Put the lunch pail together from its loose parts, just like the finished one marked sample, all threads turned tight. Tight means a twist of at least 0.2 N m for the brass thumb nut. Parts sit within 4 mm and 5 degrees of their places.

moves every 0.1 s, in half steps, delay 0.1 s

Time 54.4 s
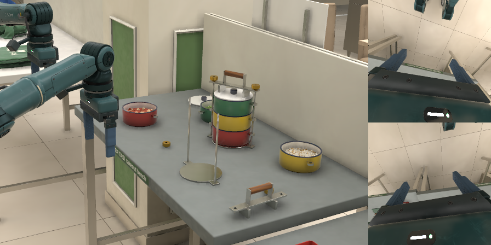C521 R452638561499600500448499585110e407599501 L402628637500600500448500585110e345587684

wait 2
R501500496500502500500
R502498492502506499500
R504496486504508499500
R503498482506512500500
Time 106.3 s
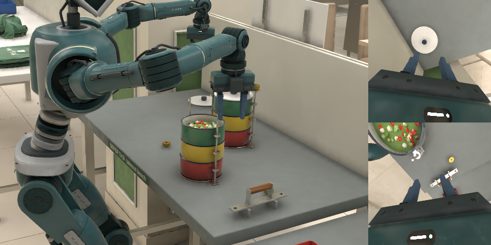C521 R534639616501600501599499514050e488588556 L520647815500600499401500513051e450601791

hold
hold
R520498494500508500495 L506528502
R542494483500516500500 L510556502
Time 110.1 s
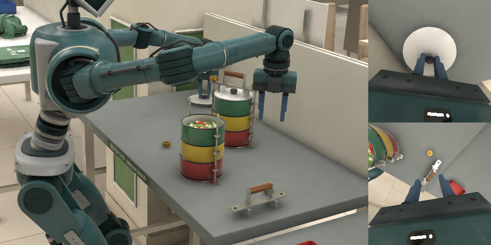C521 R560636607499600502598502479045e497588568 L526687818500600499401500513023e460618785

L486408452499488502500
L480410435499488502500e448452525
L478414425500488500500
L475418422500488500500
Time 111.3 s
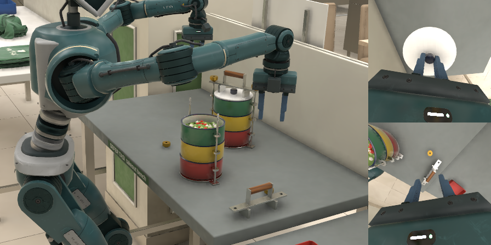C521 R560636607499600502598502479045e497588568 L514637772500600500401500486023e444599793

L491458391498486499500e533472479
L494466388498488499500e539472476
L497474387500488500500e546472470
L499482386499488502500e551470463
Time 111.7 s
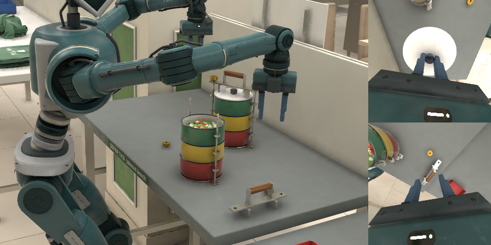C521 R560636607499600502598502479045e497588568 L513628749500600500403500476023e450592789

L502488385497486501500e553472458
L503494383498486499500e556474452
L505498384500488500500e559474445
L505500384500488500500e558474438
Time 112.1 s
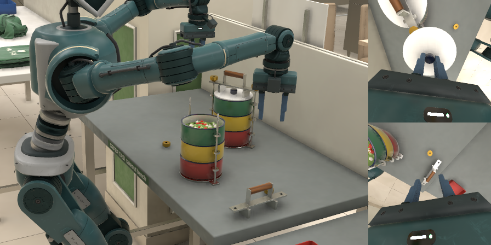C521 R560636607499600502598502479045e497588568 L513626724500600500406500467023e461586780

L505500384498488499500e556476433
L505500384498488499500e553478427
L505500384498488499500e550478419
L505500384500488500500
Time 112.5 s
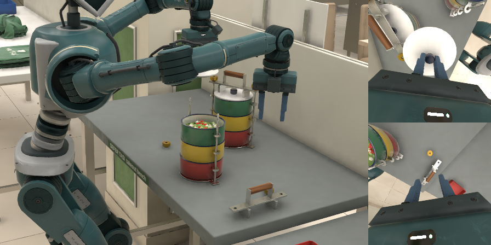C521 R560636607499600502598502479045e497588568 L514627700500600500409500458023e474581765

L505500384500488500500
L504500386498488499500
L504500386498488499500
L504500386498488499500
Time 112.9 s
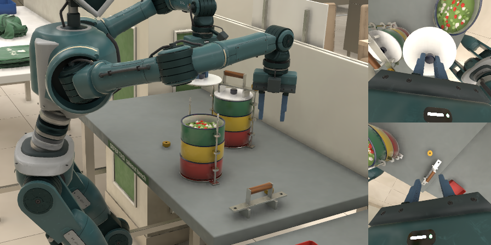C521 R560636607499600502598502479045e497588568 L515627676500600500413500450023e483578746

L505502384500488500500
L506508387500488500500
L503520397498488499500
L502548435499490497500e506514441
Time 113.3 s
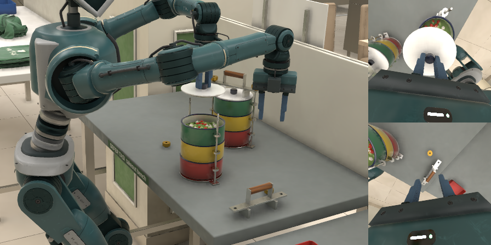C521 R560636607499600502598502479045e497588568 L516628651499600500418499443023e488578723

L502574475501494498500
L503576499
L501560503
L499532502
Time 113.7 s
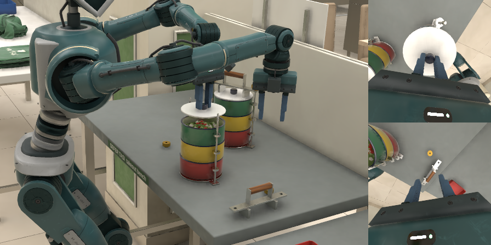C521 R560636607499600502598502479045e497588568 L517642646500600500420500440023e490582715

hold
hold
hold
L503508503500498500500
L503518503
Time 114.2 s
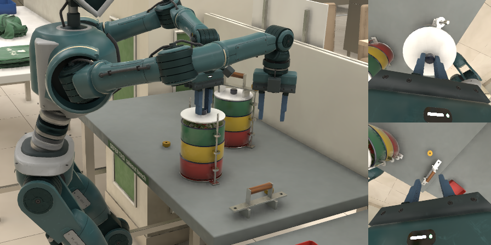C521 R560636607499600502598502479045e497588568 L517644646500600500420500440023e491584715

L501524503
L500520500
L500512500
hold
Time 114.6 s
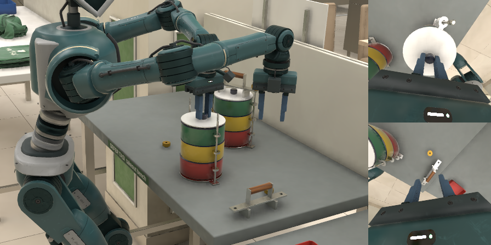C521 R560636607499600502598502479045e497588568 L517649646500600500421500439023e491586716

hold
L500502500500500500514
hold
hold
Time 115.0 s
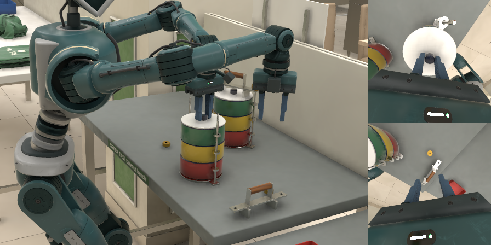C521 R560636607499600502598502479045e497588568 L517649646500600500421500439031e491586716

hold
hold
hold
R498518490500512500500 L500476500
R494538480500526500500 L501452503500498500500
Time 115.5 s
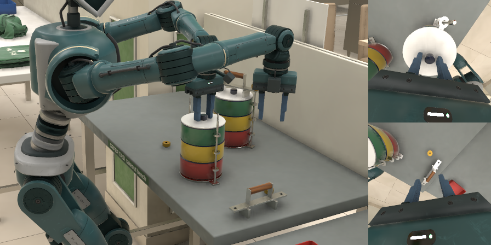C521 R560636607499600502598502479045e497588568 L517649646500600500421500439037e491586716

R490552472500534500500e487512475 L508438512500488500500
R489556471500538500500 L517446527500478500514
R489558471500540500500 L529478554500472500500
R487562470500540500500 L535512576499468502500
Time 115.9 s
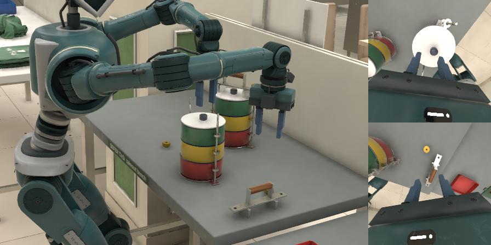C521 R558647601499600502589502454045e494591563 L519638650501600500428500431047e490581718

R489562469498540499500 L522534590499468502500
R489560469498540499500 L503540593500468500500
R487560470500540500500 L486540592500470500500
R487558470500538500500 L478542591502470501500e479498584
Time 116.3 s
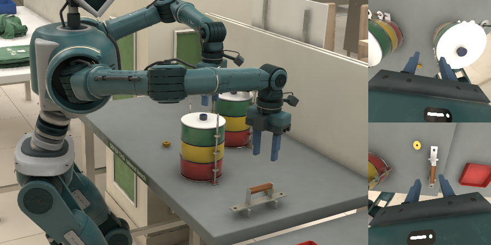C521 R556660595499600501572501430045e492596558 L522644669500600499446499416051e489583733

R490552474500534500500 L472542590502470501500
R492542479500528500500 L468538589500470500500
R495524487500516500500 L464538587500472500500
L465536581502474501500
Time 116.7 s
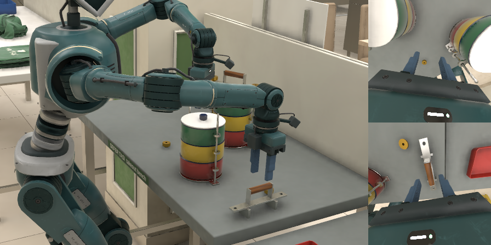C521 R553670589499600501553502415045e489600554 L516653688500600499466499406051e484583751

R500500500 L469532565502478501500
L477524549500484500500
L486512527500492500500
hold
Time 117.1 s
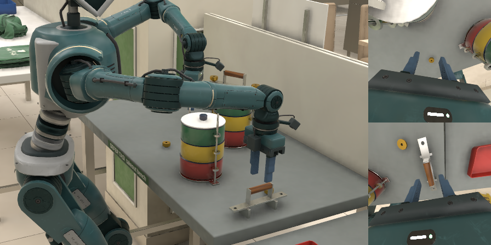C521 R553670589499600501553501415045e489601554 L510659700500600499480499402051e477585764

hold
hold
hold
R500524500502502501500
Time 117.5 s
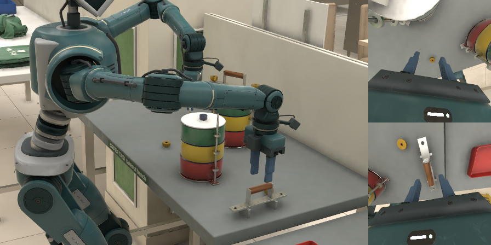C521 R553670589499600501553501415045e489601554 L510659701500600500480500402051e476585765

R502548501
R500558500
R499548502
R500530500
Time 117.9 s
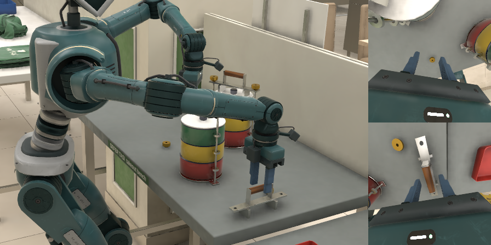C521 R553679589498600502552502415045e490604554 L510659701500600500480500402051e476585765

hold
hold
R499498502500500500460
R500498500500500500460
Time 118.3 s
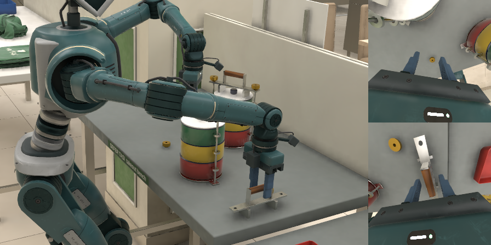C521 R553682589499600502552502415045e491605555 L510659701500600500480500402051e476585765

R500500500500500500460
R500500500500500500467
hold
hold
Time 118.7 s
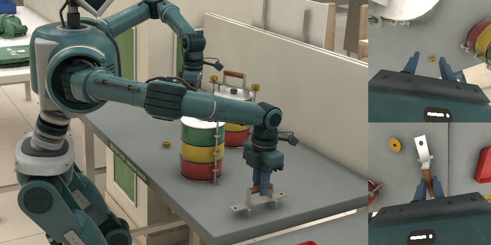C521 R553682590499600502552502415017e491605555 L510659701500600500480500402051e476585765

hold
hold
R498472504500494500500
R494444508500488500500
R488418519501478498500e486464492
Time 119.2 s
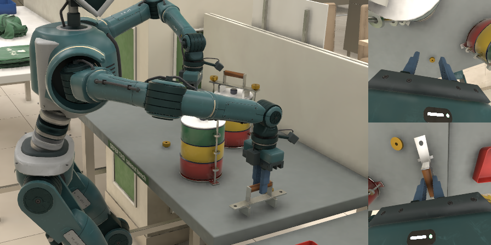C521 R553678590499600502555502416016e491605554 L510659701500600500480500402051e476585765

R483408525500468500500e490460498
R481402529500462500500
R480404531500460500500
R480404531500462500500
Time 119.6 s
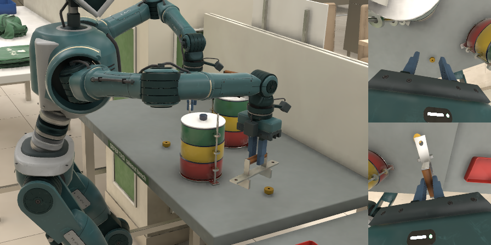C521 R550659595499600502573502432016e488597553 L510659701500600500480500402051e476586765

R480406531500462500500
R479412534500462500500
R475418537500462500500
R473426543500462500500e500464515
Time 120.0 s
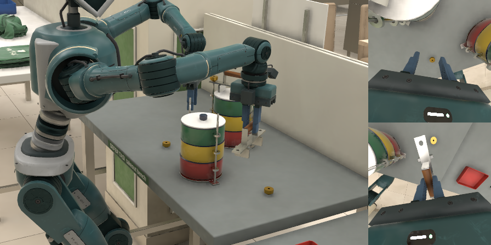C521 R545640602499600502589501455016e487591554 L510659701500600500480500402051e476586765

R468432547500462500500
R465440555500460500500
R462448558500460500500
R459460565500462500500
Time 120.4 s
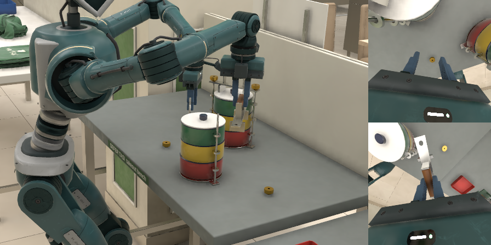C521 R538626613499600502598501483016e487584558 L510659701500600500480500402051e476585765

R456468570500462500500
R451478577500462500500
R447484582500462500500
R446490583500462500500e516476539
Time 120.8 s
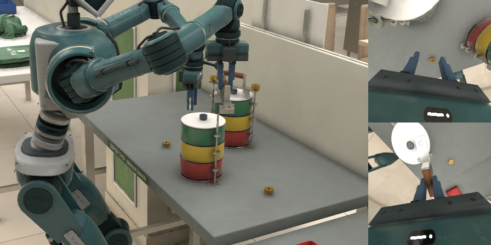C521 R528620628499600501599500511016e490580563 L510659701500600500480500402051e476585765

R449494582502462501500e516476544
R456508570502462501500
R465524555500464500500
R483544530500474500500
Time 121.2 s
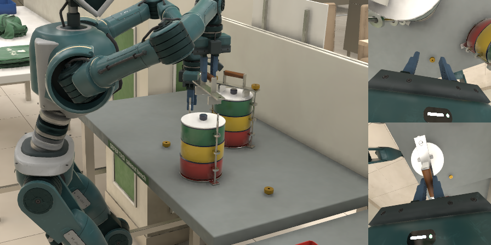C521 R518621644499600502592500538016e493576572 L510659701500600500480500402051e476585765

R495552511500486500500
R500536500
hold
R498498499500500500500
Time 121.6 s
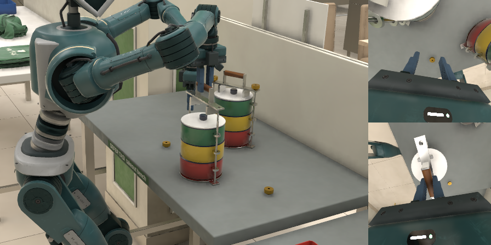C521 R517629646499600502589500546016e496580574 L510659701500600500480500402051e476585765

hold
hold
hold
R500508500500498500500
R500516500
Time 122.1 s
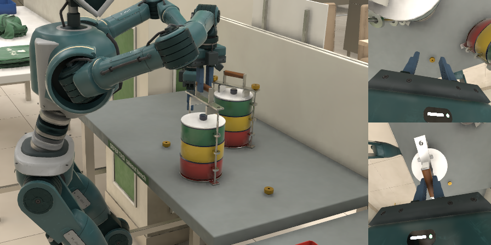C521 R516629646499600502588500547016e496580573 L510659701500600500480500402051e476585765

R500520500
R500518500
R500518500
R500518500
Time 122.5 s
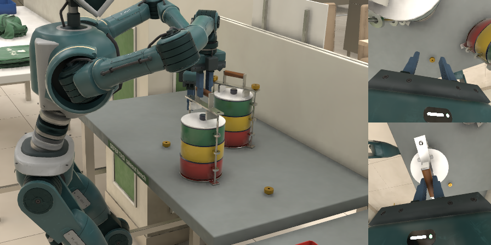C521 R516633646499600502588500547016e497581573 L510659701500600500480500402051e476585765

R500518500
R500518500
hold
R500502500
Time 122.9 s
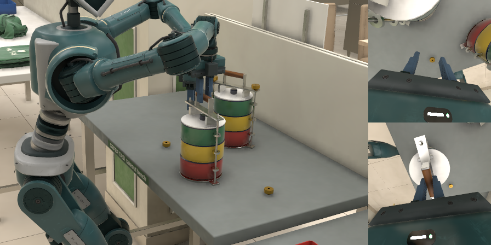C521 R516637646499600502588500547016e498583573 L510659701500600500480500402051e476585765

hold
hold
R500500500500500500514
hold
hold
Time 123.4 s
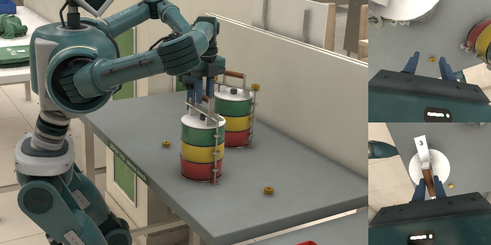C521 R516637646499600502588500547026e498583573 L510659701500600500480500402051e476585765

hold
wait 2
R498474499e493484501
R500448500500498500500e489472504
R509430495500494500500
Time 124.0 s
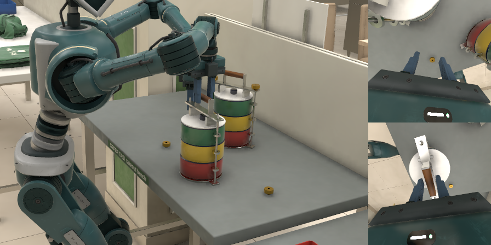C521 R516635646499600502588500547030e497582573 L510659701500600500480500402051e476586765

R522432485500490500520
R549468467500488500500
R571512452500486500500
R580548447499486502500
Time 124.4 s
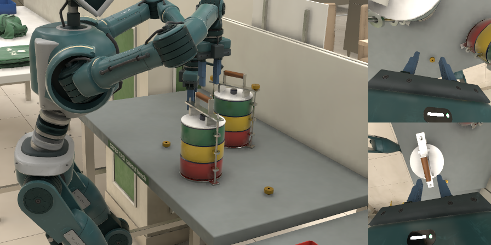C521 R521623643499600502585500553041e495579572 L510659701500600500480500402051e476585765

R574564449497486501500
R568574453498486499500
R567578457500486500500
R564580458500486500500e509534495
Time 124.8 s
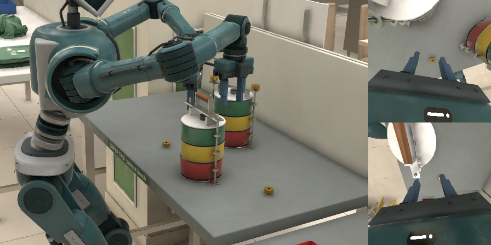C521 R537636632498600501579501561050e497588569 L510659701500600500480500402051e476585765

R564580458498486499500
R563580460499486497500
R561582461501486498500
R558584462500486500500
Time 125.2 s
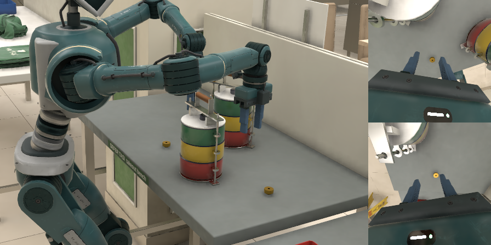C521 R551653624498600501572501569050e500596569 L510659701500600500480500402051e476585765

R555586465500486500500
R544592473500486500500
R531596483501486498500
R517586492501488498500
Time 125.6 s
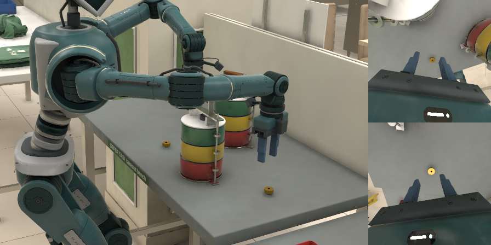C521 R562671616498600501565501576050e503605572 L510659701500600500480500402051e476585765

R507566499499492497500
R502536501498496499500
R500512500500498500500
R500500500
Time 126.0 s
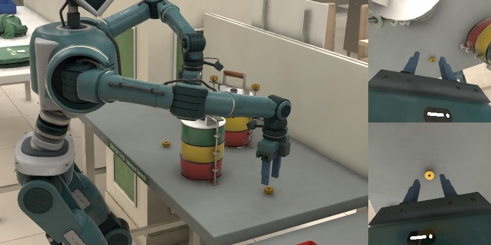C521 R564686615498600501560500580050e504612574 L510659701500600500480500402051e476585765

hold
hold
R499518502
R499538502
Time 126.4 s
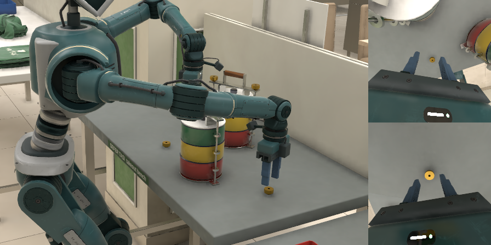C521 R564686615498600501560500580050e504612574 L510659701500600500480500402051e476585765

R499546502
R500538500
R500524500
hold
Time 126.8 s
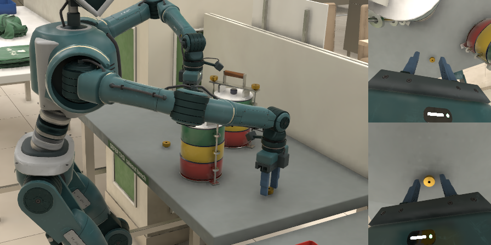C521 R564695615498600501560500580050e505616576 L510659701500600500480500402051e476585765

hold
R500498500501500498460
R500498500501500498460
R500500500500500500460
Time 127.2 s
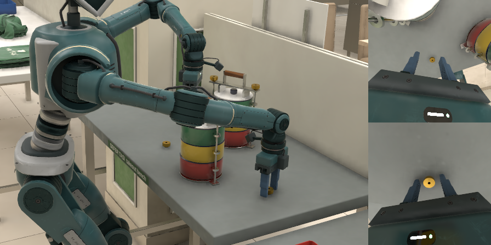C521 R564695615499600501560500580045e505617576 L510659701500600500480500402051e476585765

R500500500500500500460
hold
hold
hold
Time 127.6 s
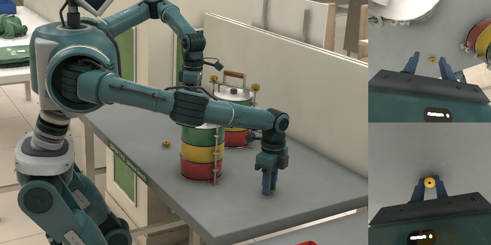C521 R564695615499600501560500580026e505617576 L510659701500600500480500402051e476585765

hold
R500472500500494500500
R497442501500488500500e498464490
R489418504500478500500
R477410507499470502500
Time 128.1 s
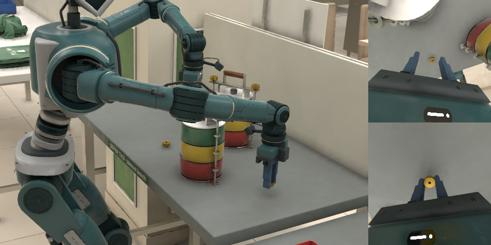C521 R564687615499600501555499584026e504613574 L510659701500600500480500402051e476585765

R467406510499464502500
R461404514500462500500
R453408517500464500500
R449412517499464502500
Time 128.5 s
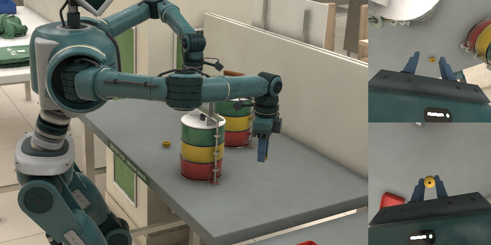C521 R557667618500600501531499595026e501604569 L510659701500600500480500402051e476585765

R446416520499462502500
R441420520499462502500
R436422522501464503500
R435424524501464503500e482464490
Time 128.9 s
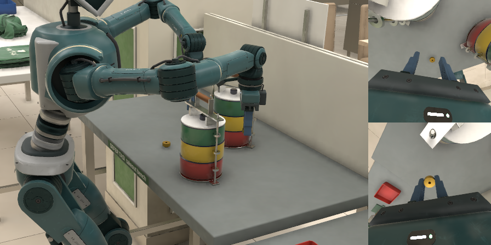C521 R545649622499600501504499600026e497597565 L510659701500600500480500402051e476585765

R432426525500462500500
R432430525500462500500
R440448522501464503500
R451472518501466503500
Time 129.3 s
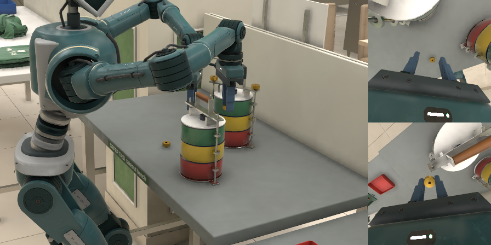C521 R531634627499600501476499597026e494590562 L510659701500600500480500402051e476585765

R471510511499474502500
R489538504500484500500
R499534502
R502512501
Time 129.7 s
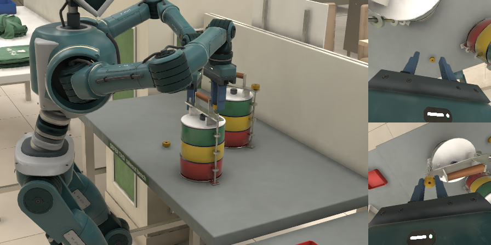C521 R525637629498600501461498592026e493590562 L510659701500600500480500402051e476585765

R500500500500500500500
R500500500
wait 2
R503504499
R504508500
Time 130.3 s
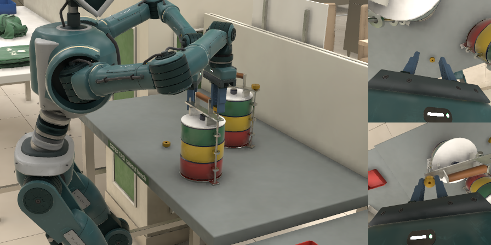C521 R526637629498600501461498592026e493591561 L510659701500600500480500402051e476585765

R503510499502500501500
R500510500
R500506500
hold
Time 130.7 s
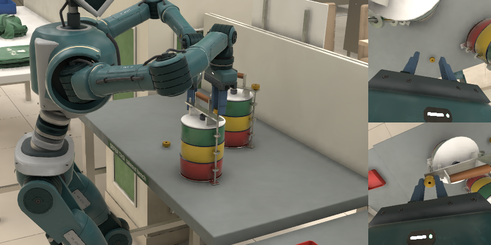C521 R526639629498600502461497592026e493592561 L510659701500600500480500402051e476585765

hold
R500508500
R500516500500506500500
R500514500499544502500e499494502
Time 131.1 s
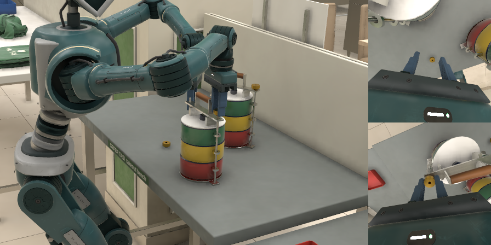C521 R526641629498600502461497592026e493593561 L510659701500600500480500402051e476585765

R502504501499586502500e498486504
R502502501500608500500
R502504501500610500500
R502504501500612500500e497488503
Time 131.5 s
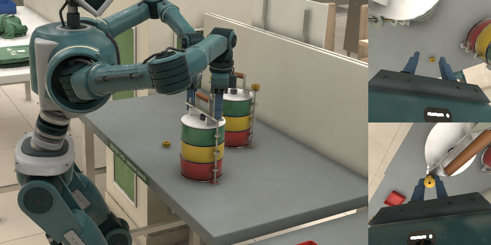C521 R526641628498600502521499598026e493591561 L510659701500600500480500402051e476585765

R502504501499612502500
R502504501499612502500
R502504501499612502500e497486503
R502504501497610501500
